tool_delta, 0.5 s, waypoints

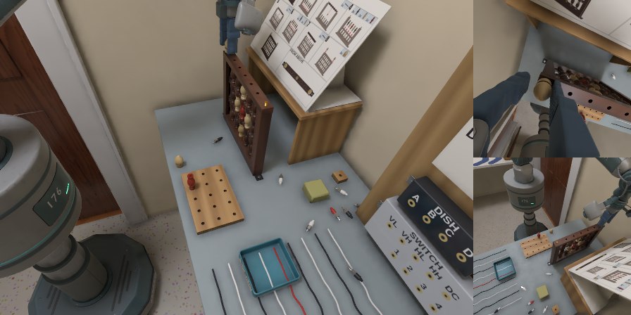R -2 398 819, 0 100 -1, 42 -1 -91, 40. Camera 690, 3 74 67, 100 -4 0

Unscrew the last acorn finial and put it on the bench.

R487497500500499592500
